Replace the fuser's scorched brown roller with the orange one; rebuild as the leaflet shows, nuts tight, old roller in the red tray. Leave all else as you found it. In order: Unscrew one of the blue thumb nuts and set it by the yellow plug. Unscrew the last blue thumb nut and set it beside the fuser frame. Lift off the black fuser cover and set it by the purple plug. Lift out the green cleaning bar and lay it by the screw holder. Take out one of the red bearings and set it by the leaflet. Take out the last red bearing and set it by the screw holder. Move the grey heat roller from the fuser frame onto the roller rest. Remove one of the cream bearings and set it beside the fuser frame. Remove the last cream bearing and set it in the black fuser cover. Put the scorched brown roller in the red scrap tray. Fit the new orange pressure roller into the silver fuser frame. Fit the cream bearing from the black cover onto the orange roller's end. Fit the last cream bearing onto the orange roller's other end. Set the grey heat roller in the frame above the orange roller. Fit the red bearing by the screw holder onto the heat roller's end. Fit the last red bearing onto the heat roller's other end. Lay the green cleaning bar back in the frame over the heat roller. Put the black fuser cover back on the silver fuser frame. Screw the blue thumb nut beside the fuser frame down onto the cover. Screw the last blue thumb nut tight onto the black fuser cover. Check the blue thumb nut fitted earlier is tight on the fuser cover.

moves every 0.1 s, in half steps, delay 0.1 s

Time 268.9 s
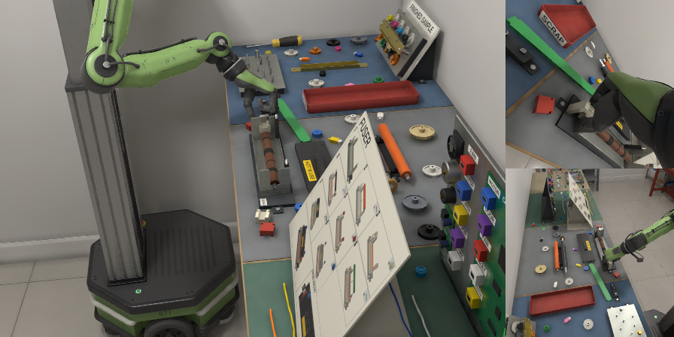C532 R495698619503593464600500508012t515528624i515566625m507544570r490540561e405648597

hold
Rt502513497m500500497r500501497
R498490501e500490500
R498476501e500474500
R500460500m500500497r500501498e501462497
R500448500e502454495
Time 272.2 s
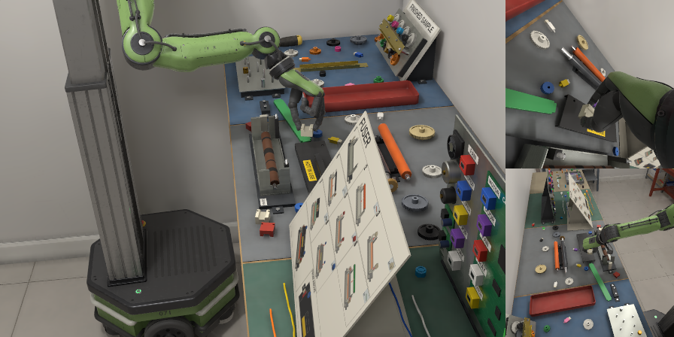C532 R522693601494593465599500483012t516528624i515566625m507544563r490542556e428640608

R500518500e500518500
R500534500e500536500
R501542502t500513497m500501500r500501500e500544500
R501538502e500540500
R501528502e500528500
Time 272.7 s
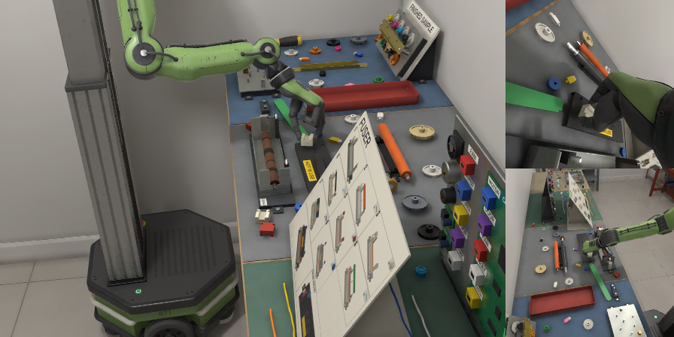C532 R522700601494593465599500483012t515528624i515566625m507544563r490543556e428646608

hold
hold
hold
hold
hold
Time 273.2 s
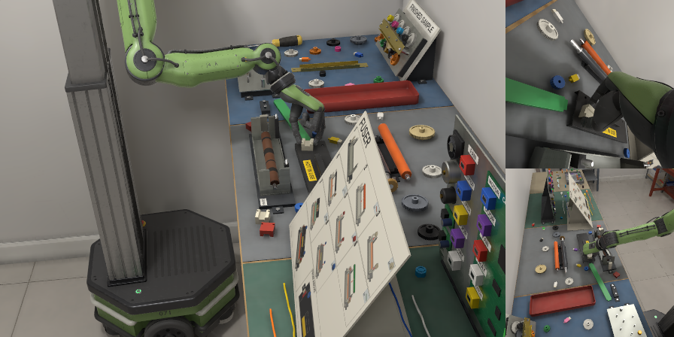C532 R522703601494593465599500483012t514528624i515566625m507545563r490543556e428650608

Rt501510498i501490498
Rt500503499i500497499
Rt500499500i500501500
Rt500498500i500502500
Rt500497500i500503500
Rt500495500i500504500
Rt500495500i500505500m500499505r500498505
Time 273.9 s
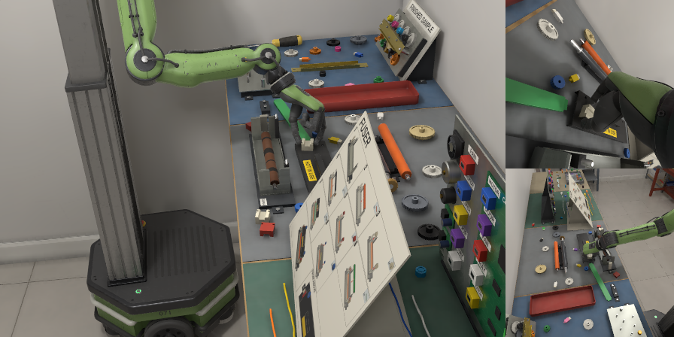C532 R522703601494593465599500483017t514525624i515569625m507545563r490543556e428650608

Ri500503500m500499506r500497506
Rt501498500m500500506r500498508
Rm500500506
R498494501m499500505r500500504
R498474501499502498500
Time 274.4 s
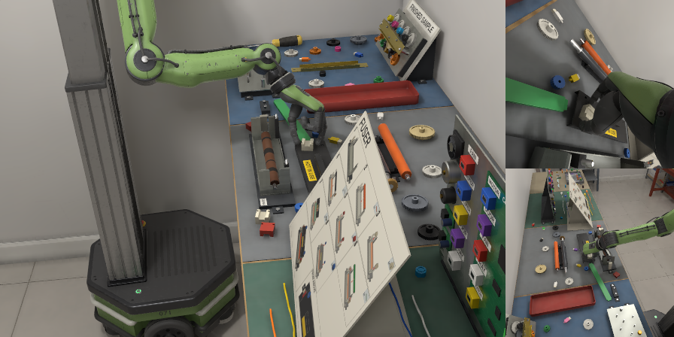C532 R522703601494593465599500483023t515521624i515573625m507544571r490540564e428650609

R498460501498502496500
R498472501498500496500m500500501
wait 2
Rm500500501
Rt500499501i500502501m500500502
R500500500t500491502i501511502m499501514
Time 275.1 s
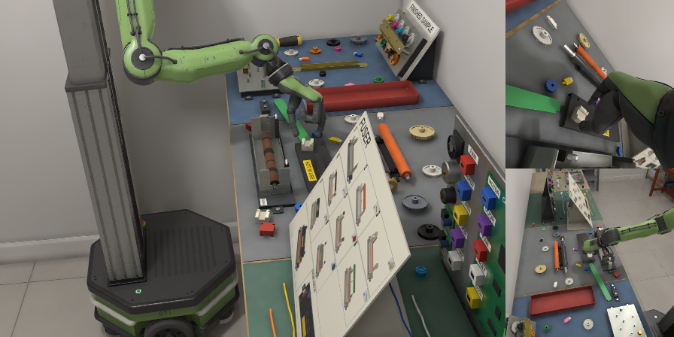C532 R522697601496593464598497482023t515521624i515573625m506543574r490540566e427648606

Rt500480501i502521501m498517537
Rt500472498i505526498m498541547
Rt500476497i508522497m500555536
Rm502548515
Rm502528502
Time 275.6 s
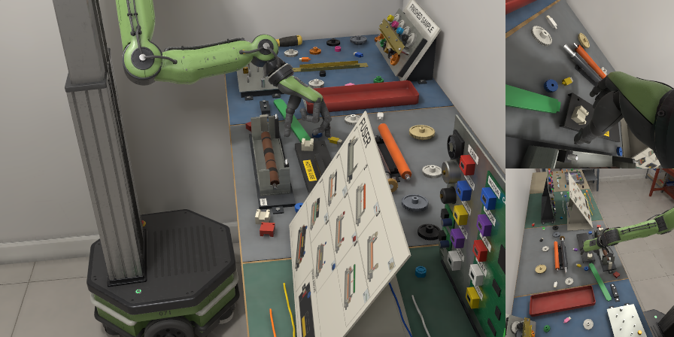C532 R522697601496593464598497482080t515494625i520601625m504578623r490540566e427648606

hold
hold
R496498497i500499500m500499500
R483488486500500491500t500508501i500491501m500490500
R466478475502498483500t500511501i500488501m500487500
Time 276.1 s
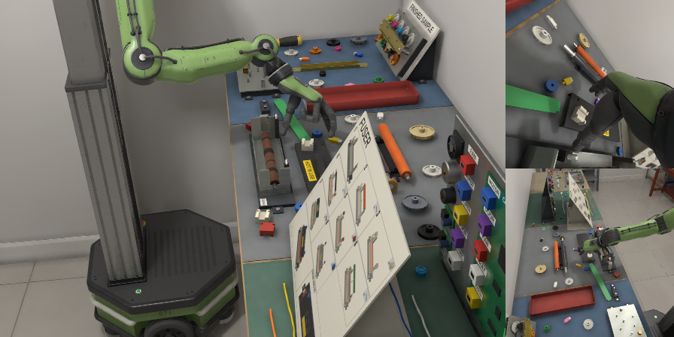C532 R521697601496593463598497482096t515488623i524606624m506606625r490540566e427648606

R448484467506492478500t500513501i500486501m500488500
R440496460513484482500t500512500i500488500m500488500
R444502460518478490500t500512500i500488500m500488500
R453506464522476499500t500513500i500489500m500488500
R458508468527478508500t500513500i500488500m500488500
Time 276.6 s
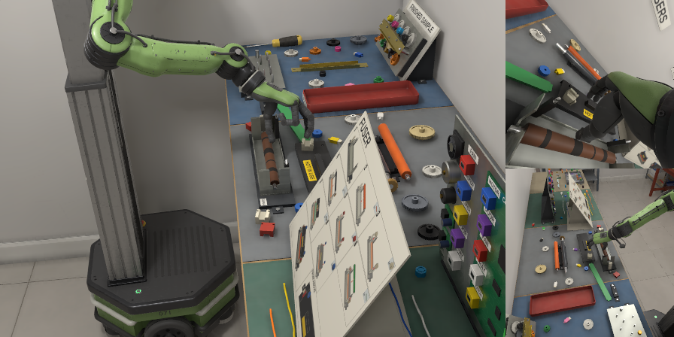C532 R509694592514595472598484492066t515506624i524586625m506587625r490540566e414624583

R461508471528480514500t500511500i500490500m500489500
R465508473528484521500t500508500i500495500m500495500
R468506474524488523500t500502500i500497500m500497500
R481504485516492516500t500498500
R494500497t500503499i500496499m500497499
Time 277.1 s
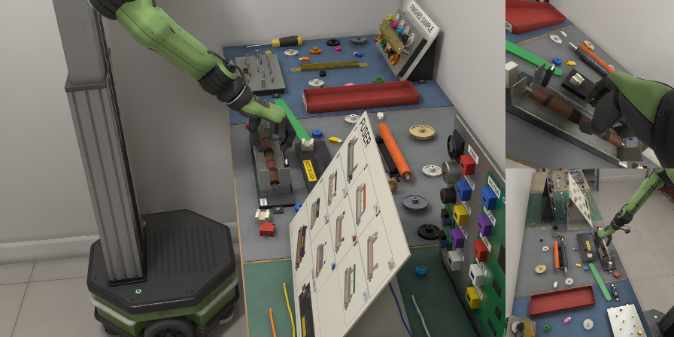C532 R499696585503600498600498506038t515520624i524574626m506574625r490540566e427593571

Rt500502500i500499500m500499500
Rt500505500i500497500m500498500
R500500500t500499500i500501500m500501500
R500510500t500499500i500501500m500501500e498512501
R500524500t500499500e500526500
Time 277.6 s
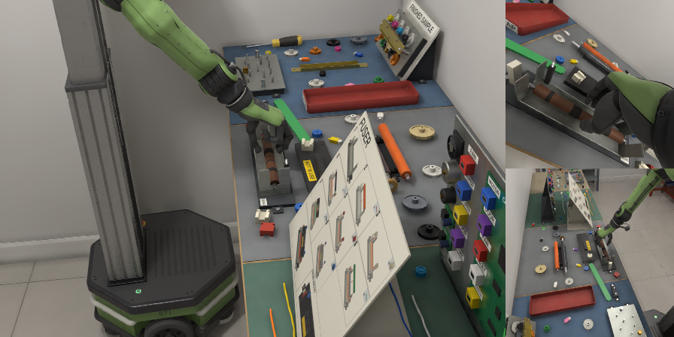C532 R498697584500600500600500508034t515522624i524571625m506572625r490540566e429592571

R501532502e500534500
R503528501e500530500
R503514501e500516500
hold
hold
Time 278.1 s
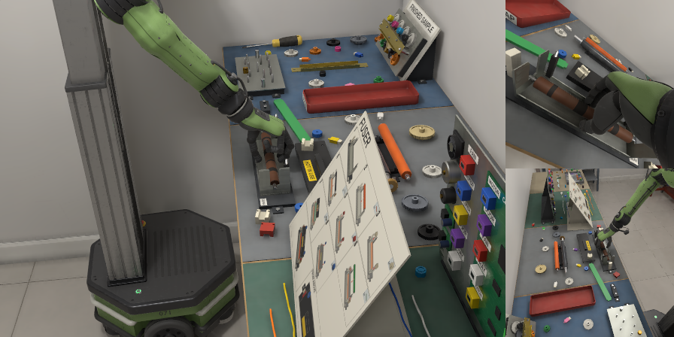C532 R498703584500600500600500508036t515521624i524572625m506573625r490540566e430598571

R498500501
hold
Rt500503500i500497500m500497500
Rt500510500i500490500m500489500
Rt500504500i500498500m500499500
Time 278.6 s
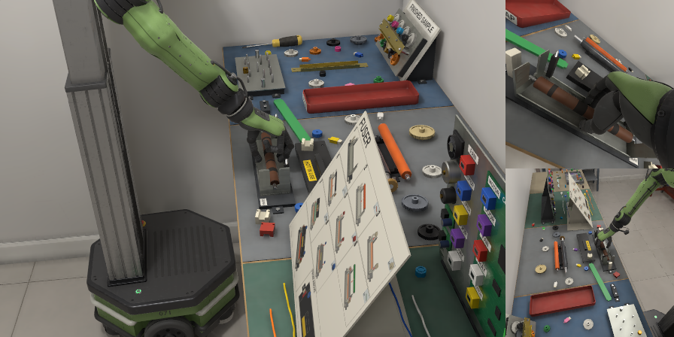C532 R498703584500600500600500508033t515523624i524571625m506571625r490540566e429598571

Rt500501500i500498500m500499500
Rt500504500i500499500m501500500
R500500500t500504499i500496499m500496499
Rt500502500i500497500m500498500
Rt500499500i500499500m500496500
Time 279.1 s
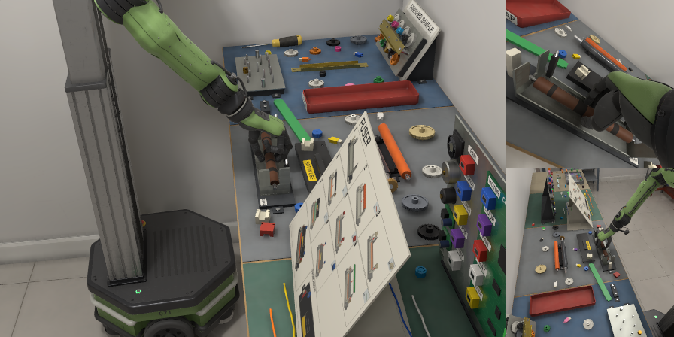C532 R498703584500600500600500508022t515529624i524566625m506566625r490540566e429598571

Rt500503500i500498500m500499500
Rt501509498i499496499m500497499r500500498
Rt501514496i499493498m500495498r500500497
Rt501514496
Ri499492498m500493498r500500497
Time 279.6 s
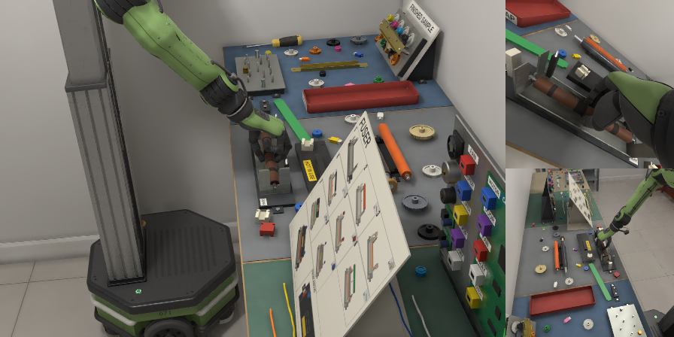C532 R498703584500600500600500508020t515531624i524565625m506565625r490540563e429598571

Rr500500497
hold
Rt501513496r500500497
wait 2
R500492500r500501498e500492500
R500476500e500478500
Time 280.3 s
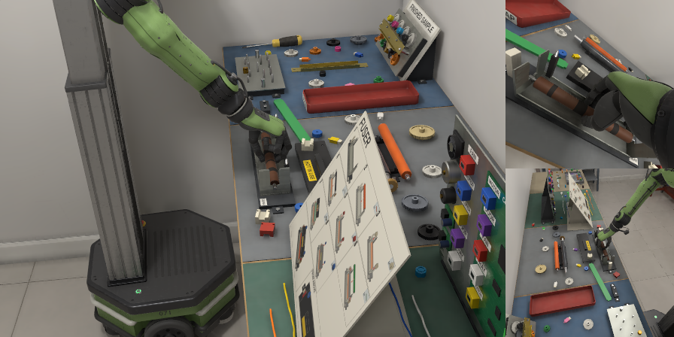C532 R498703584500600500600500508019t515531624i524565625m507565625r490540559e429598571

R501460502e502460499
R499446503r500501499e511448499
R498440501e516442500
R498444501e509448500
R496448500r500501499e503454501
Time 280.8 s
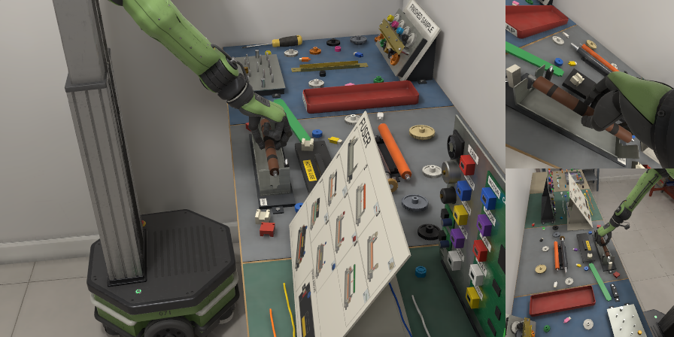C532 R498693585499600500600501508019t515531624i524565625m507565625r490542557e431587571

R493450499e500456500
R493456499e491464500
R496472500e484482500
hold
hold
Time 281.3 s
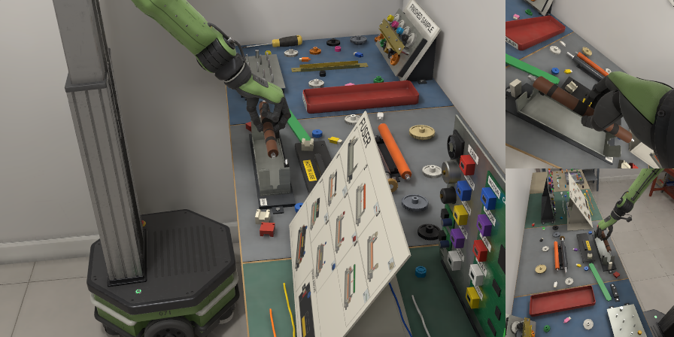C532 R498682584500600500600500508019t515531624i524565625m507565625r490543556e430576571

hold
hold
hold
B500500503
B500500512
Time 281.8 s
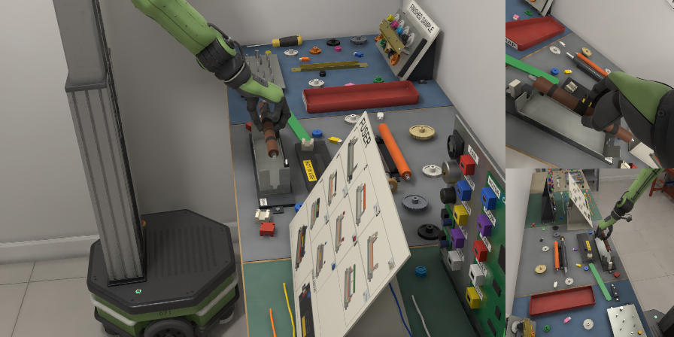C532 R498682584500600500600500508019t515531624i524565625m507565625r490543556e429577571

B500500526
R502498504 B500500540
B500500551
B500500561
B500500568
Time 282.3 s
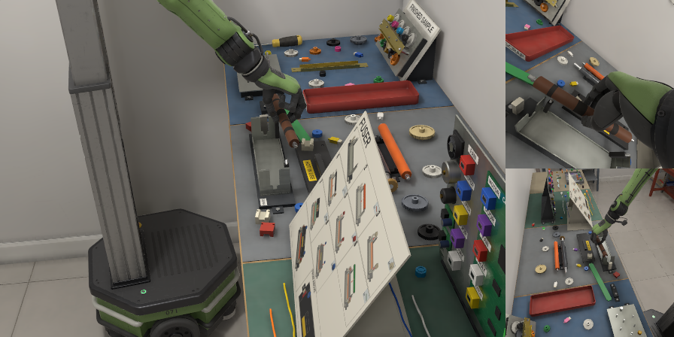C532 R509682596500600500598500519019t515530624i524564625m507565625r490543556e443576575

B500500572
R501498502 B500500574
B500500574
B500500572
B500500566
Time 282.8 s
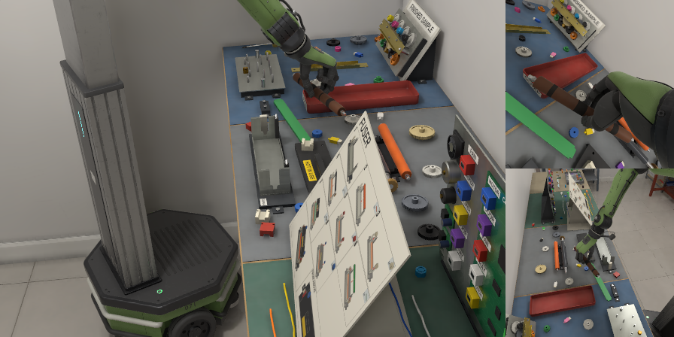C532 R532682629500600500590500544019t515530624i524564625m507565625r490543556e473576591

R498498501 B500500558
B500500548
B500500536
B500500523
R499500498 B500500510
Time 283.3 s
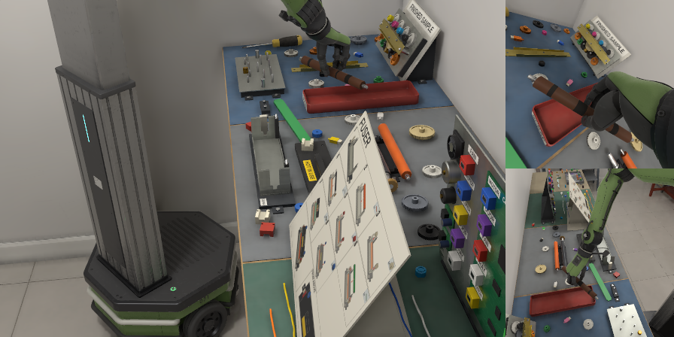C532 R542682658500600500579500562019t515531624i524564625m507565625r490543556e493576609

R498500496
hold
R500498500
hold
hold
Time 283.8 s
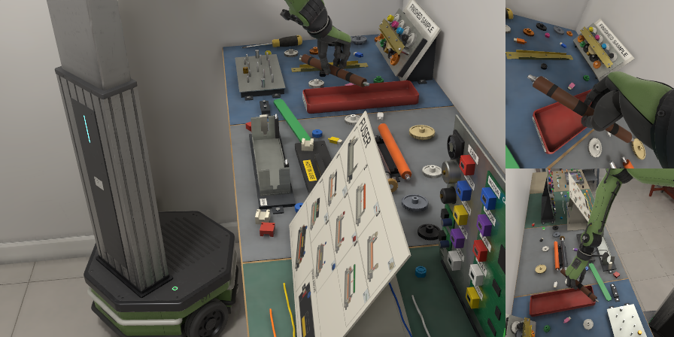C532 R543682660500600500578500563019t515531624i524564625m507565625r490543556e494576611

hold
R508486502501488506500
R519474506502476512500
R527470508504470512500
R527470508508468507500
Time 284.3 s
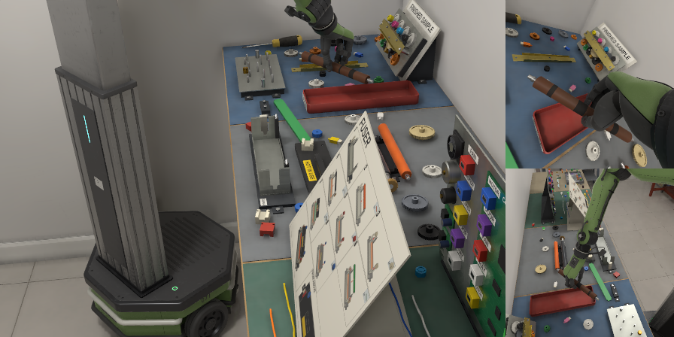C532 R544679661495600501572503570019t515530624i524564625m507565625r490543556e499572614

R526466506507468501500
R523462505505466497500
R524460507504466495500
R525458509504466495500
R525458509502466495500
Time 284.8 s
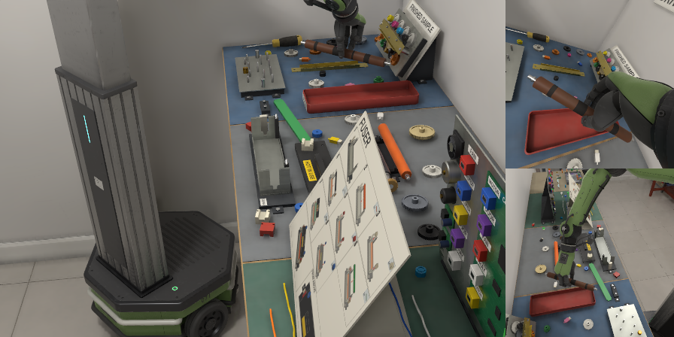C532 R551670663493600504547499588019t515530624i524564625m507565625r490543556e504566619

R524458507499466494500
R524456507497466495500
R525452509497468495500
R528452510496470493500
R528456510494474494500
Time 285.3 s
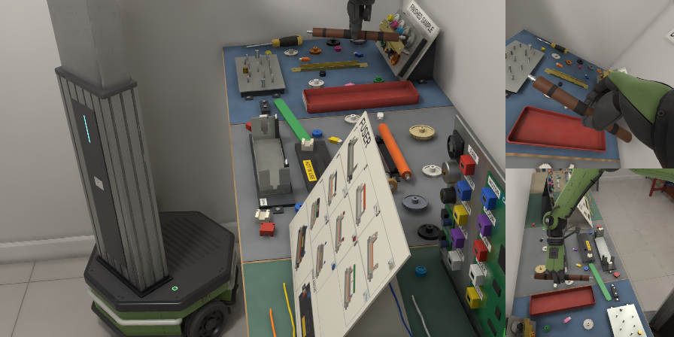C532 R559657665498600502514498599019t515530624i524564625m507565625r490543556e511558628

R515472508496484497500
R504490503
hold
R499498498
hold
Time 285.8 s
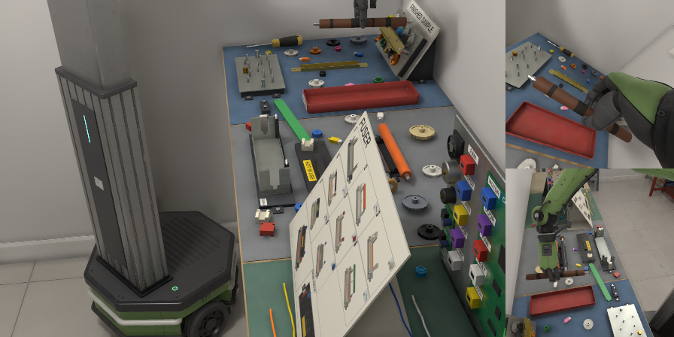C532 R563652666500600500504500600019t515530624i524564625m507565625r490543556e513556631

R501504502e500506500
R499516503e500518500
R498528501e500530500
R500540500e500538500
R502550499e500544500
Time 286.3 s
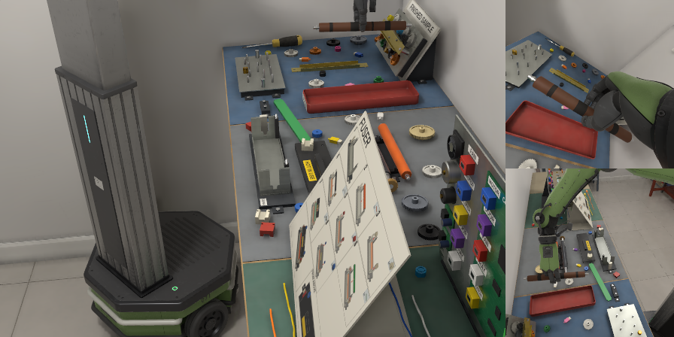C532 R562657666500600500504500600019t515530624i524564625m507565625r490543556e513562631

R503552501e500546500
R501548502e500544500
R501546502e500544500
R503544501e500544500
R503546501e500544500
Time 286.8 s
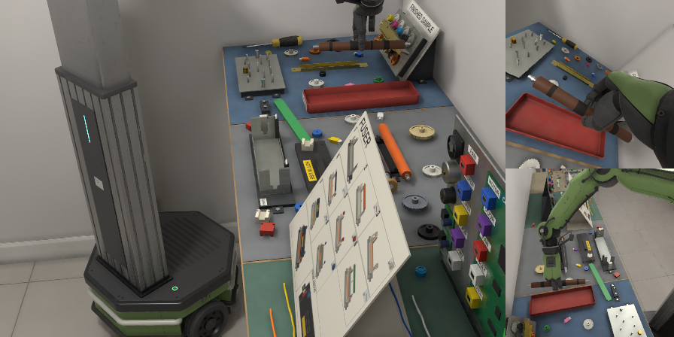C532 R562670666500600499504501600019t515530624i524564625m507565625r490543556e513575631

R503544501i500494498m499493497e500542500
R501546502e500544500
R503546501e500544500
R503544501e500542500
R503544501e500544500
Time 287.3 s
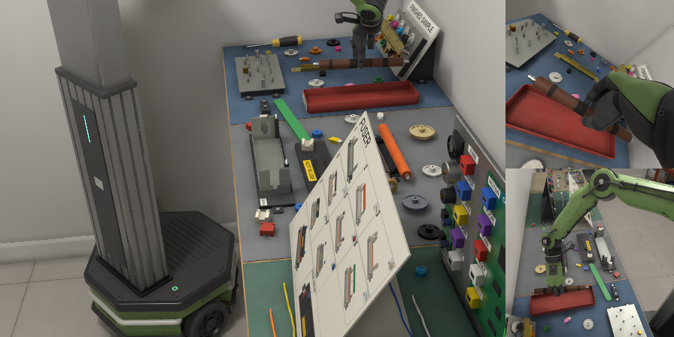C532 R562682666500600499504501600019t515530624i525564625m506565625r490543556e513585631

R502546504e500544500
R501544502e501542502
R503536501e501542502
R503524501e501534502
R501512502e501518502
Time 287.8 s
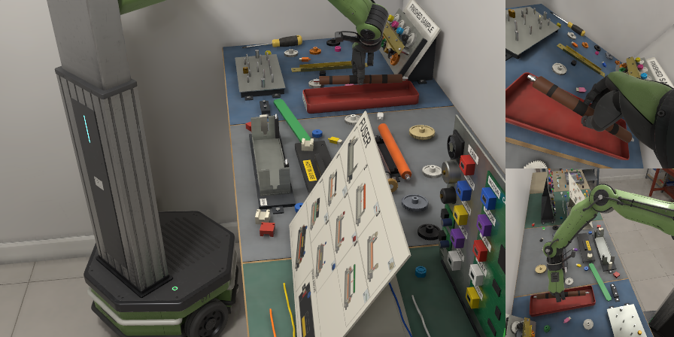C532 R562693666500600500504500600019t515530624i525564625m506565625r490543556e513597631

hold
hold
hold
hold
hold
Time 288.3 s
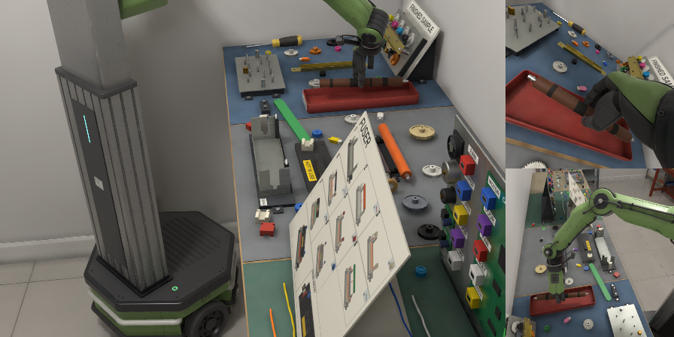C532 R563695666500600500504500600019t515530624i525564625m506565625r490543556e513599631

R498506501e500506500
R498518501e500520500
R500534500e500534500
R502544499e500542500
R502542499e500544500
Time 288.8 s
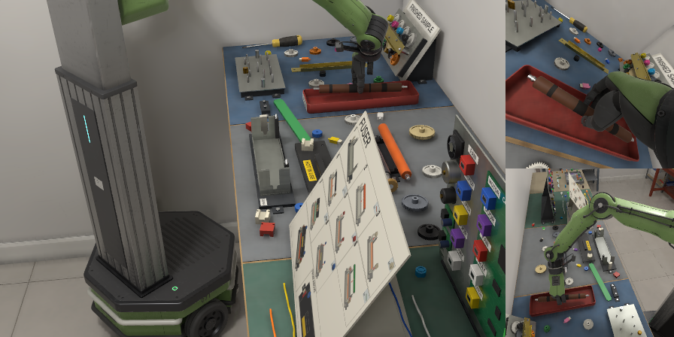C532 R562701666500600500504500600019t515530624i525564625m506565625r490543556e513603631

R501530502e501532502
Re501516502
hold
hold
hold
hold
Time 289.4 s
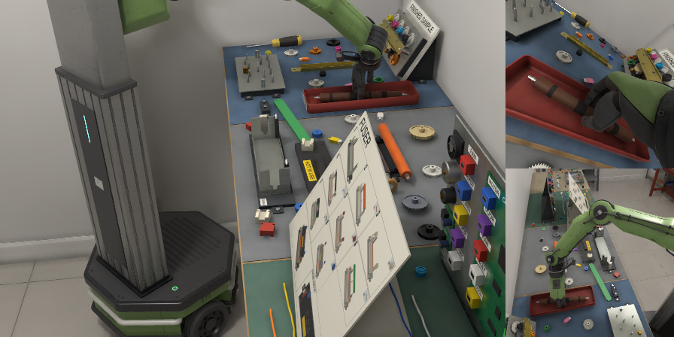C532 R563706666500600500504500600019t515530624i525564625m506564625r490543556e513610631

R500500500t501510497i499495499m500495498
Rt500504499i500498499m500498499
Rt500499500i500501500m500501500
Rt500498500i500502500m500502500
Rt500497500i500504500m500503500
Rt500496500i500504500m500504500
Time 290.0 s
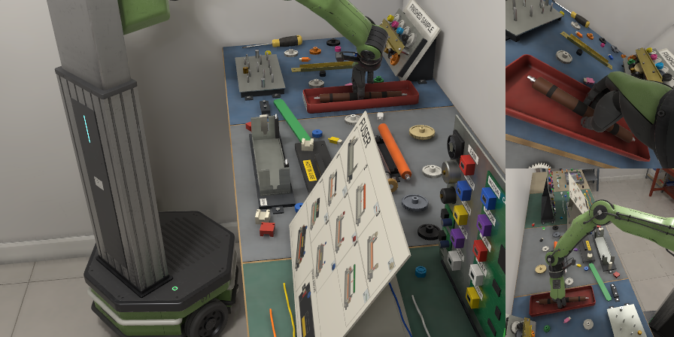C532 R563706666500600500504500600023t515528624i525566625m506566625r490543556e513610631

Rt500497500m500503500
Rt500498500r500499502
Rt500499500m500501500r500498506
Rt500499500i499501500r500498508
Rr500498506
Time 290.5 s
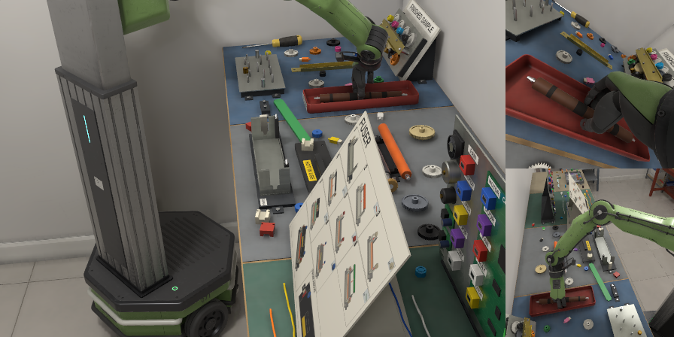C532 R563706666500600500504500600030t515524624i525569625m506570625r490541559e513610631

Rr500499505
hold
hold
R500490500e500492500
R500474500e500474500
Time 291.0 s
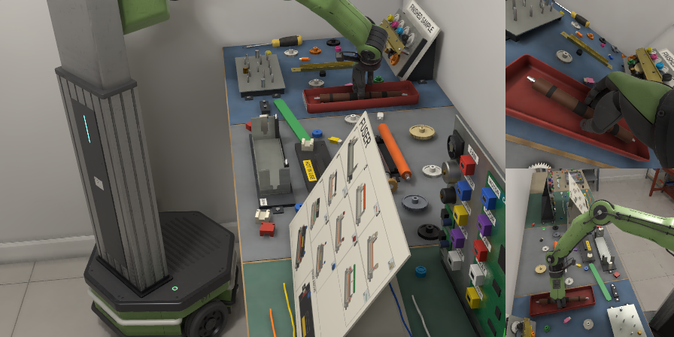C532 R563706666500600500504500600031t515524624i524570625m506570625r490540566e513610631

R498458501e500462500
R496450500e500454500
R497450499e500454500
R497458499e500456500
R498474501e500470500
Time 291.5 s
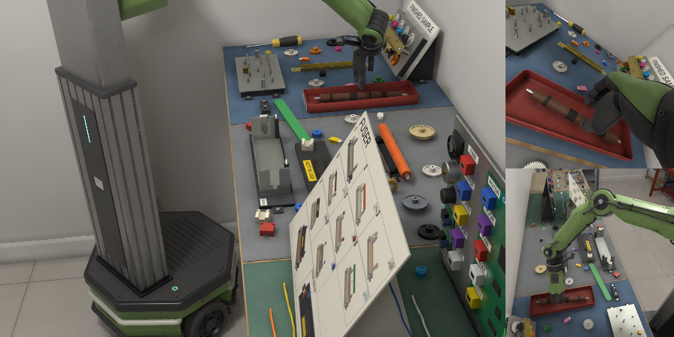C532 R563694666499600500504500600031t515524624i524570625m506570625r490540566e513600631

hold
R500500500
hold
hold
hold
R504500470500510504500t501502500
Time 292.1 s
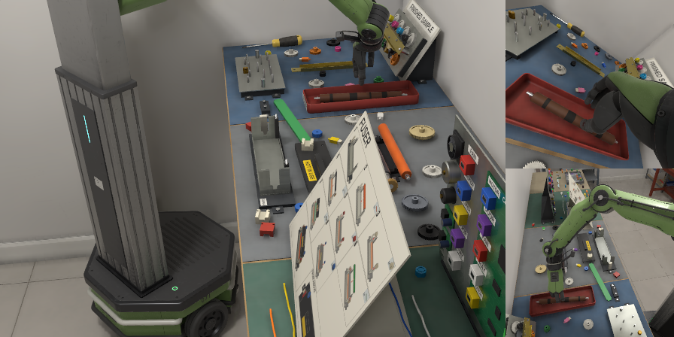C532 R563692666499600500504500600031t515524624i524570625m506570625r490540566e513596631

R510504438500522509500t501507499i500498500m500498500r500500499
R511508424499530512500t501503500i500499500m500499500r500501500
R512508425499534512500t500498500
R512506430497534511500r500500501
R509506433496534509500
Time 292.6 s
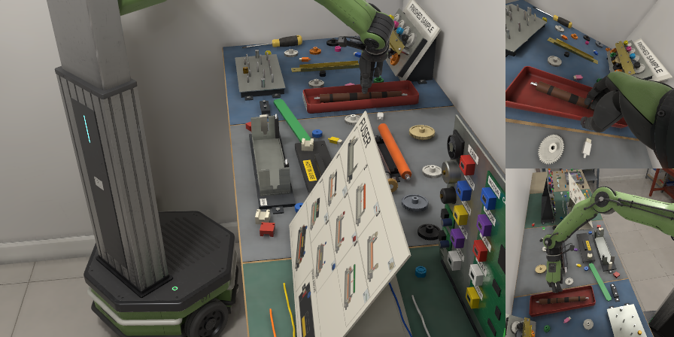C532 R565693651492600501524501597026t515527624i524569625m506569625r490541566e510601626

R509506436498534508500
R510506438498536508500
R511506440497536506500
R510504442497534506500
R507504442496534505500
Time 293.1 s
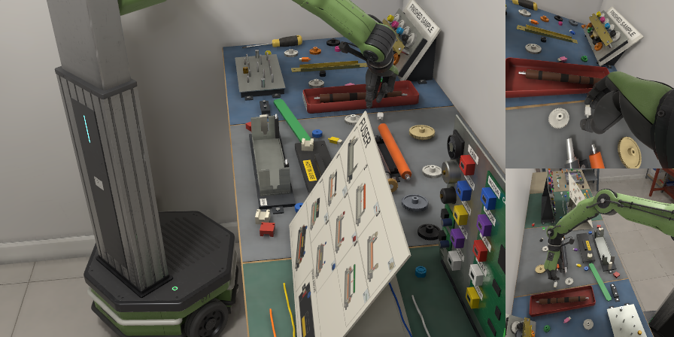C532 R567695634484599503554506584030t515524624i524569625m506569625r490540566e506605621

R507504442496534505500
R507506442496536505500
R508506443495536503500
R508504443496534500500
R505504443496534500500
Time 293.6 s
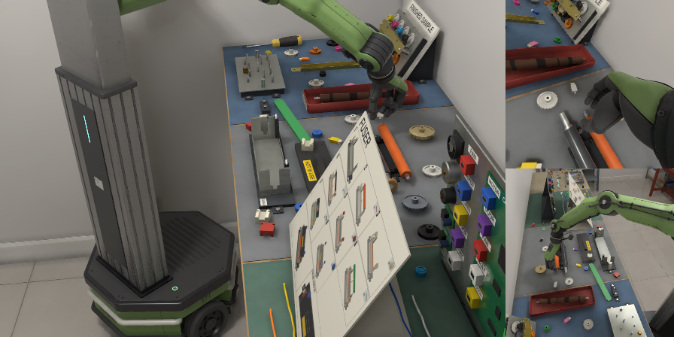C532 R569696618481598505578512561030t515524624i524569625m506569625r490540566e503608618

R506504440495536498500
R506504440495536498500
R505504438495534496500
R505504438494534494500
R505504438493534492500
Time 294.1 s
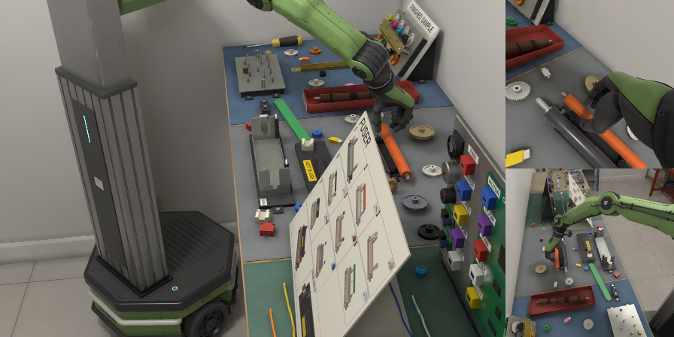C532 R571697602485599507594512532030t515524624i524569625m506569625r490540566e500611615

R506504440491532491500
R503502464494518494500
R501500488
hold
hold
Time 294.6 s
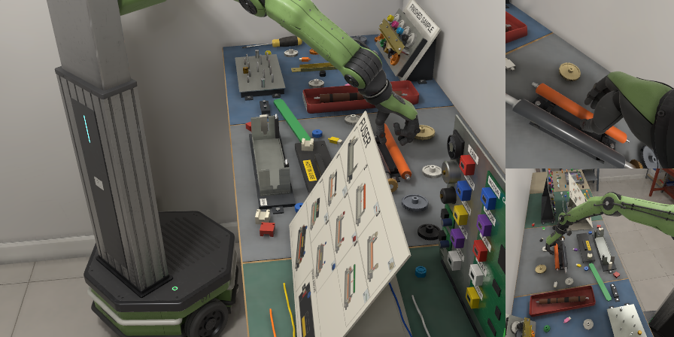C532 R572698590491599506599508511030t515524624i524569625m506569625r490540566e498612613

R503514501494502497500
R504528503488504491500
R502530504490504490500
R499522503493504492500
R498514501
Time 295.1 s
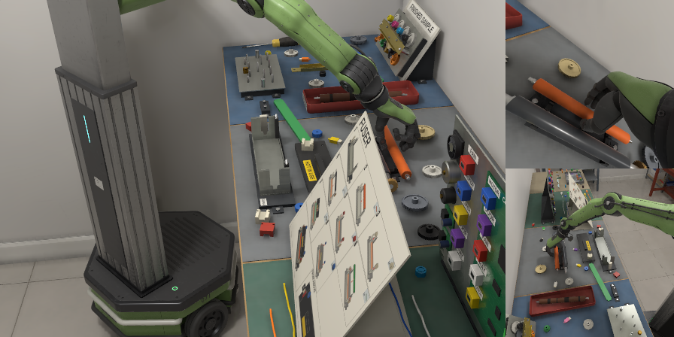C532 R573703590497600499600503508030t515524624i524569625m506569625r490540566e497613612

hold
hold
Rt500504500i500496500m500496500
R500498500
Rt500504500i500496500m500496500
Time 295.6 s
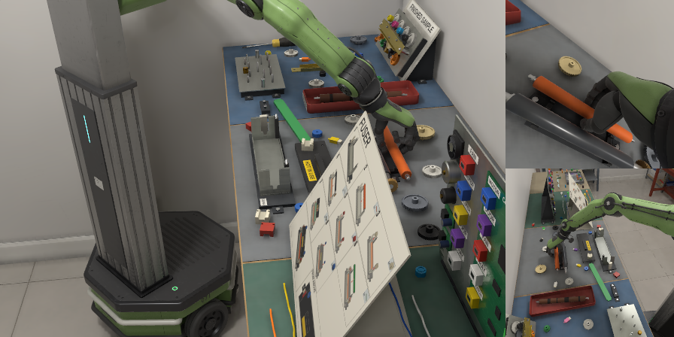C532 R572705590498600498600502507027t515526624i524567625m506567625r490540566e496614612

Rt500504500i500496500m500496500
Ri500496500
Rt500501500i500499500m500499500
Rt501507498i499498499m500498499r500500498
Rt501512496i499495498m500495497r500500497
Rt501513496i499494498m500494497
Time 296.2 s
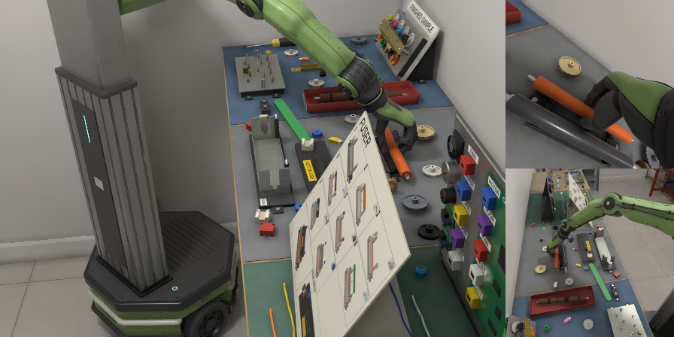C532 R573704590498600498600502507021t515528624i524564625m506565625r490540566e496614612

Rt501513496i499493498m499493497r500500497
Rm499493498r500500497
hold
Rr500500497
R500496500
